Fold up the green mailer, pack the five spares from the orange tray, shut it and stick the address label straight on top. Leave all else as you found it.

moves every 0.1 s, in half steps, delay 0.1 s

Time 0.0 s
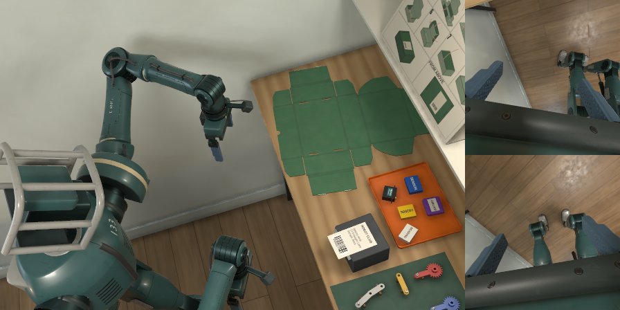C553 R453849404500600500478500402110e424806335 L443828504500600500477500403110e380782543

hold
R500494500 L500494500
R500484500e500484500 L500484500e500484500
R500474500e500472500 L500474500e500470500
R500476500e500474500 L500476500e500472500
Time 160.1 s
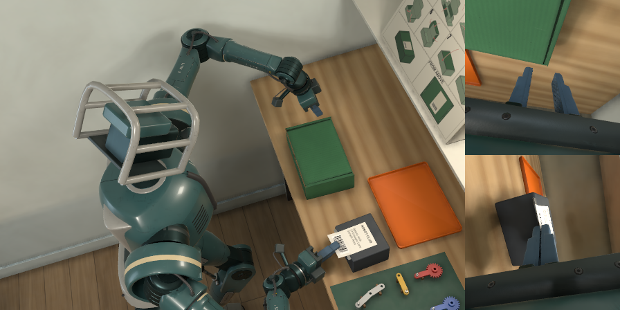C553 R515876445577516561516401505000e474827347 L511860551533594507480500598030e426807581

R500468500
R500456500e501474490
R500448500e503466489
R499446503e503466489
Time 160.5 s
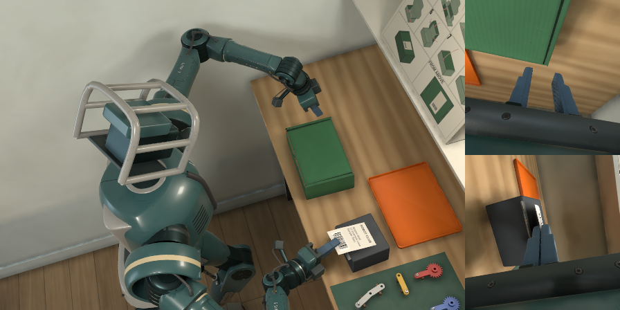C553 R515869445577516561516402505000e474823345 L511860551533594507480500598030e426807581

R496454521e512480509
R493466543500502500500e526496533
R488484571500504500500e543516570
R485498594500504500500e549530597
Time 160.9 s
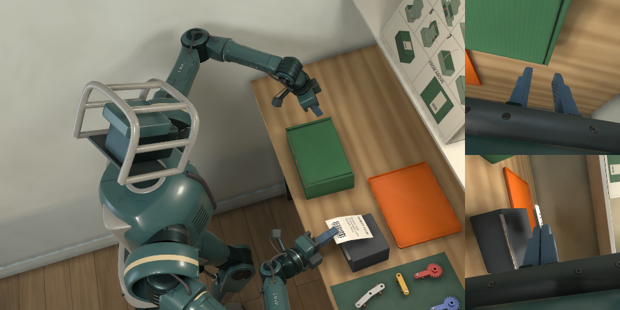C553 R513859451578516561517402505000e480820352 L511860551533594507480500598030e426807581

R482506605500504500500e542540610
R482506605500504500500e532538613
R481504603500506500500e522536614
R479504604e512532613
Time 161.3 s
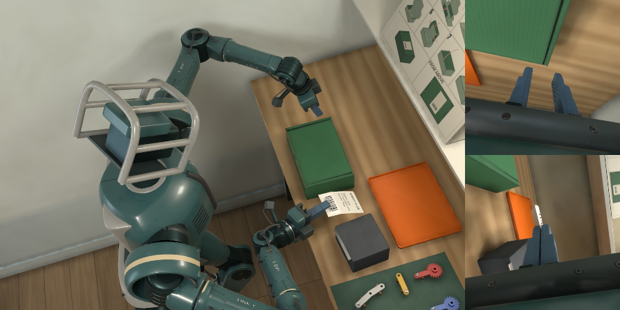C553 R510860471579516559517402505000e486826370 L511860551533594507480500598030e426807581

R481506603500504500500e501530610
R481506603500504500500e494526610
R481504603500504500500e486524607
R479504604500504500500e477520605
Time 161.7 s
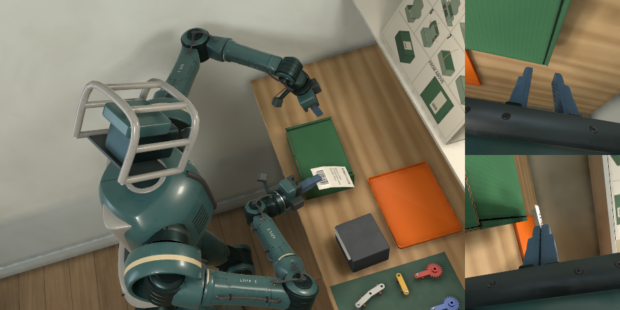C553 R506861493582516556517402504000e487833395 L511860551533594507480500598030e426807581

R481504603500504500500e469516603
R481506599500504500500e463512597
R484520569
R488532539
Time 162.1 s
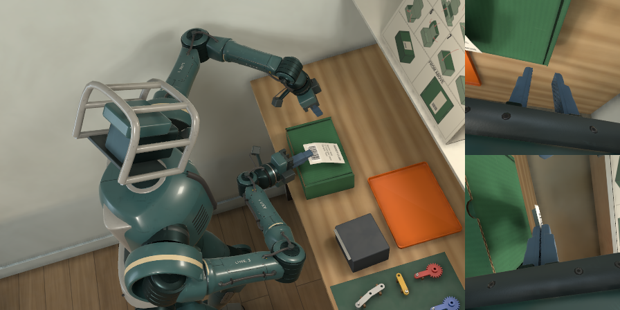C553 R502862516584516553517401504000e480837417 L511860551533594507480500598030e426807581

R492540514
R492542502
R493538500
R495528499
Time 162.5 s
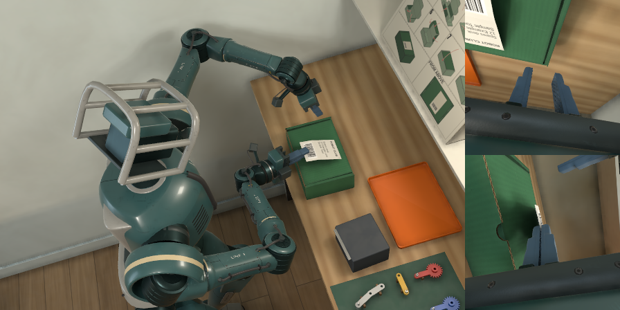C553 R499870521584516552517401504000e475841423 L511860551533594507480500598030e426807581

R499514498
R499506498
hold
hold
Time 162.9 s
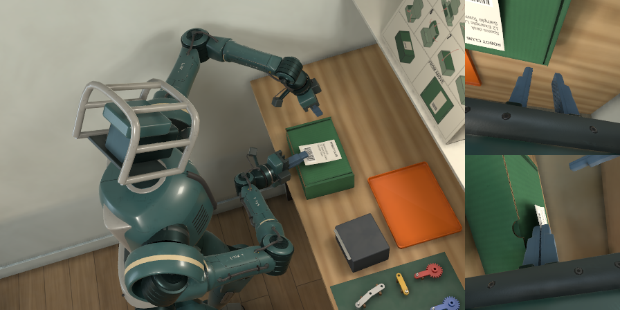C553 R498874521583516553517401504000e474843423 L511860551533594507480500598030e426807581

L510510462
L523522424
L528528408
L527526411
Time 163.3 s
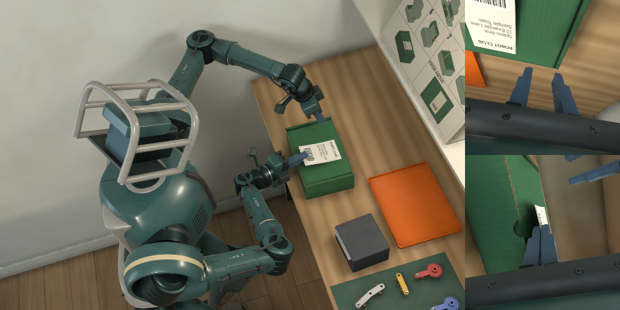C553 R498874521583516553517402504000e474843423 L514862543533594507480500598030e432809579

L524526417
L520528431
L513536458
L504540484
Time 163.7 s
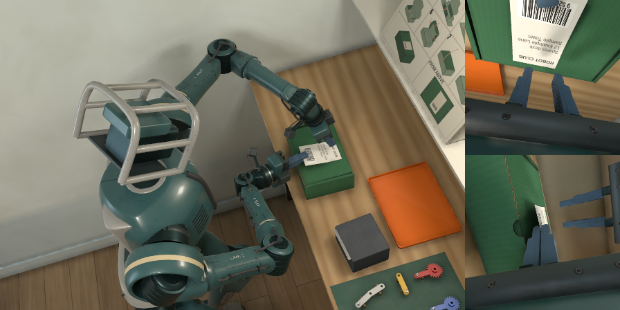C553 R498874521583516553517402504000e474843423 L519868526533594507480500598030e446813572

L501532497
L500520500
L500514500
L498514501
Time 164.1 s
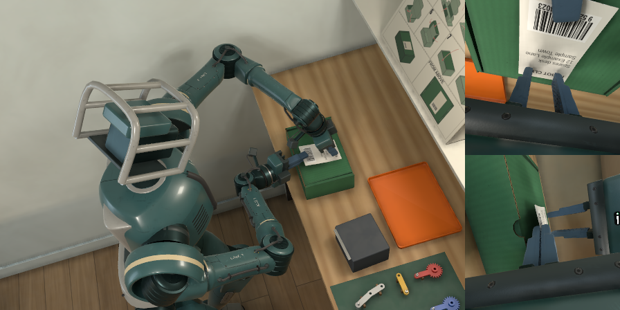C553 R498874521583516553517402504000e474843423 L520875523533594507480500598030e447816571

hold
hold
hold
L501504502
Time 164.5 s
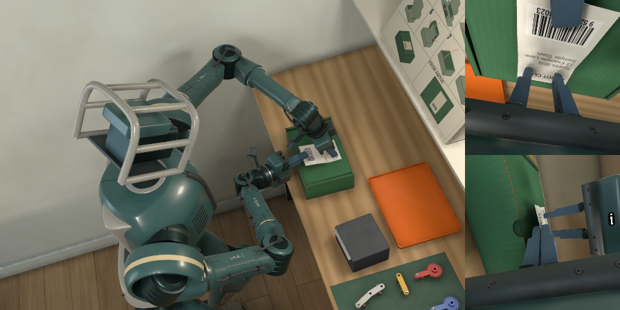C553 R498874521583516553517401503000e474843423 L519876523533594507480500598030e447817571

R500500500500500500515 L501506502
R500496500
R500494500
hold
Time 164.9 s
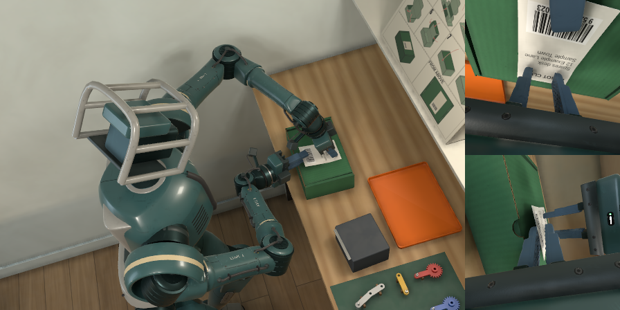C553 R499873521584516553517401503014e474843423 L519876523533594507480500598030e447817571

R500500500
hold
hold
hold
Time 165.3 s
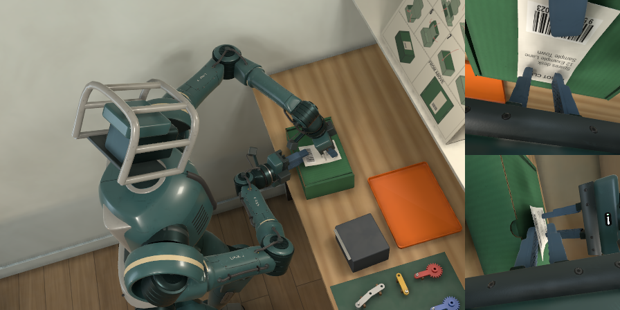C553 R498873521583516553517401503015e474843423 L519876523533594507480500598030e447817571

R482498489
R465494479e504500491
R457492474
R461490472500502500540 L501504502
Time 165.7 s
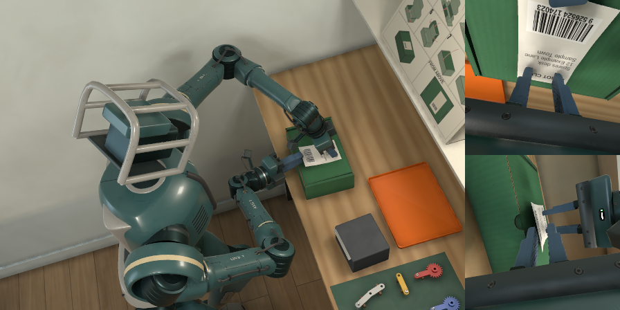C553 R493872518583516553517401504015e475843422 L519876523533594507480500598030e447817571

R470482460500502500540 L501490502
R479472447500500500540 L496476500
R487464438500500500532e527484455 L466480492
R492458433e528480452 L436496486
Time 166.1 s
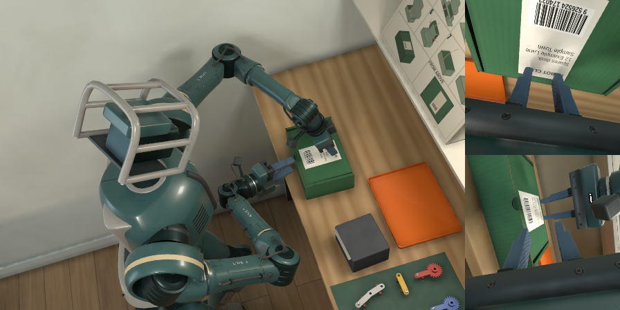C553 R487867508583517553517402504041e477843416 L518873523533594507480500598030e447816571

R493458432e526482448 L453508490
R493460435e523482452 L485514497500500500500
R497476458 L500516500
L500514500
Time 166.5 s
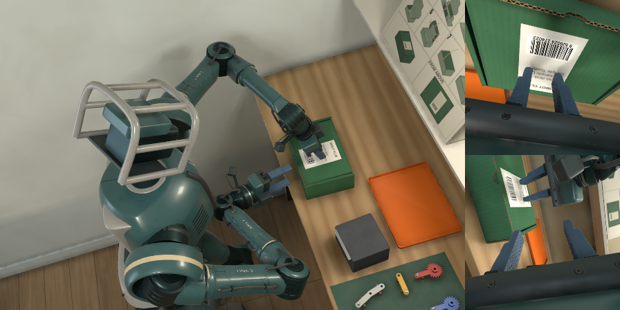C553 R485859494583517553517402504059e483839405 L510875522533594507480500598030e442816574

L498510501
L498508501
hold
L498506501
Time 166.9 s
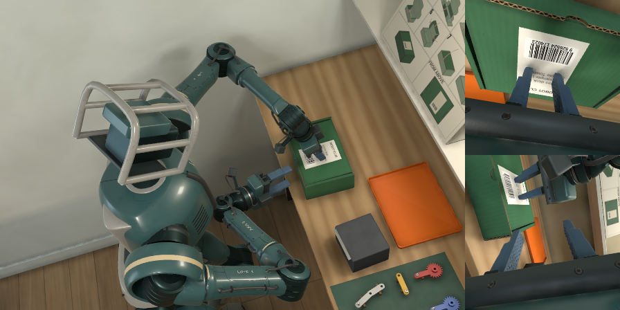C553 R485859493584516552517402504059e483839404 L510877522534594507480500598030e442817573

hold
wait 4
L500490500e503488501
L495476499
L466480492
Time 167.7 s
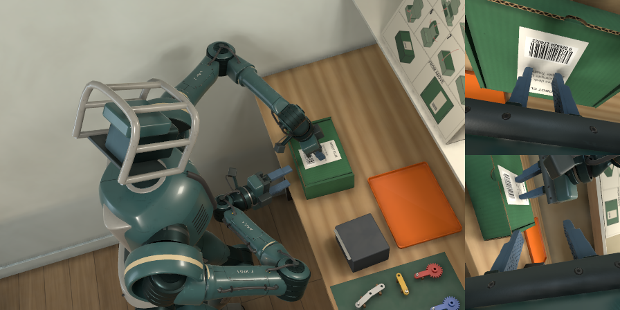C553 R485859493584516552517402504059e483838404 L510875522534594507480500598030e442816574

L437496487
L451508491
L485514497
L500516500
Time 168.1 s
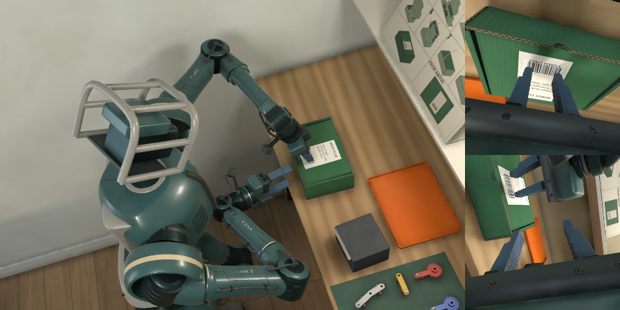C553 R485859493584516552517402504059e483838404 L501875520534594507480500598030e438815576

L502514499
L500510500
L498508501
hold
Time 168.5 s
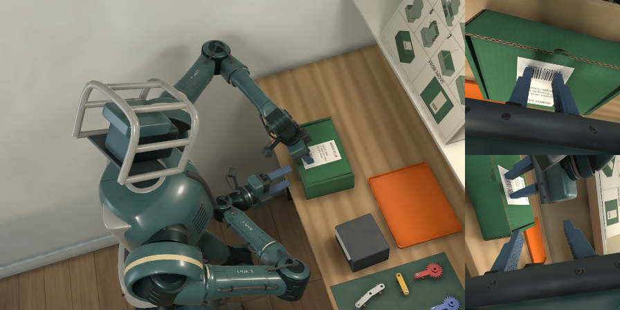C553 R485859493584516552517402504059e483838404 L501877520534594507480500598030e438816576

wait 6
L500500500
L500490500
L501466502
R500498500 L499448505500500500530
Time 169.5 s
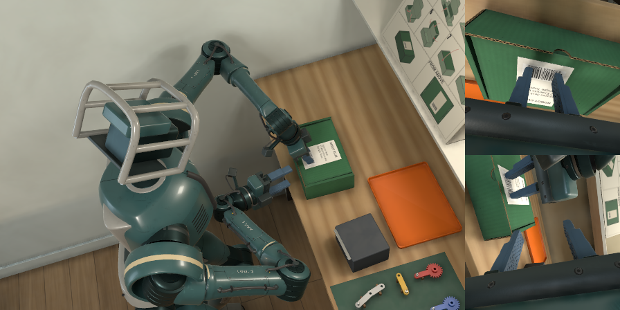C553 R485859493584516552517402504059e483838404 L501876520533594507480500598030e438816576

L488446528
L480450553
L474452568
L471454574
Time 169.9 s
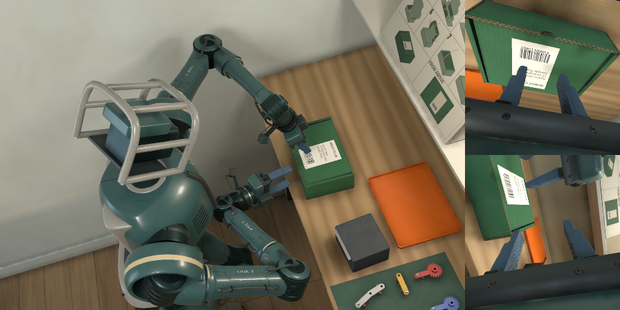C553 R485858493584516552517402504059e483838404 L498864528533594507480500598054e427809580

L470456577
L471460574
L482474545
hold
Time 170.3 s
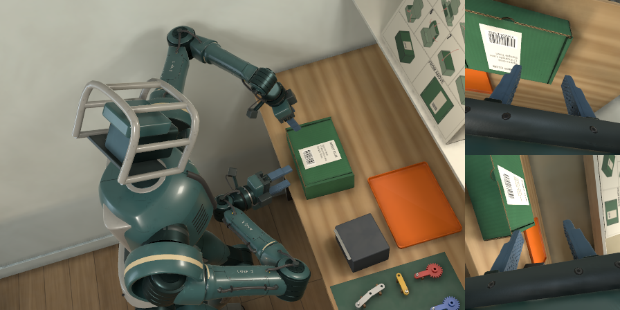C553 R485858493584516552517402504059e483838404 L492855542534594507480500598060e414804583

L501500502
hold
hold
hold
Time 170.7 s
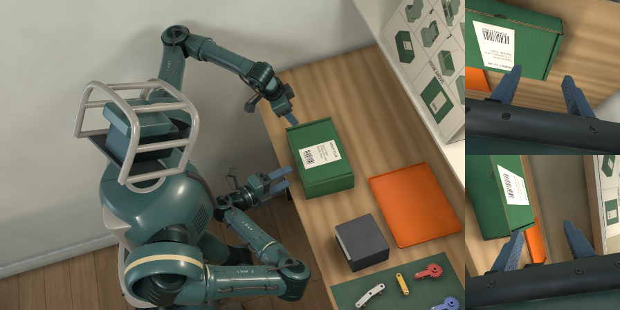C553 R485858493584516552517402504059e483838404 L491854544534594507480500598060e412804583

hold
hold
hold
hold
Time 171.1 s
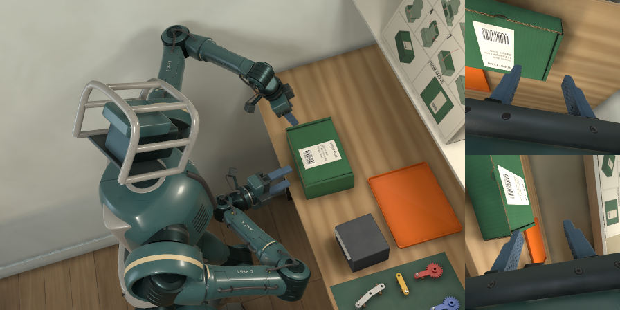C553 R485858493584516552517402504059e483838404 L491854544534594507480500598060e412804583

hold
hold
hold
hold
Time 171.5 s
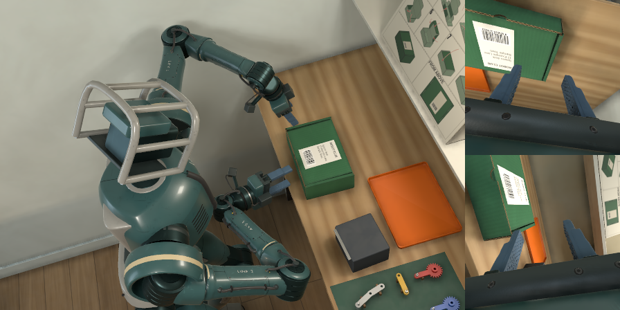C553 R485858493584516552517402504059e483838404 L491854544533594507480500598060e412804583

done
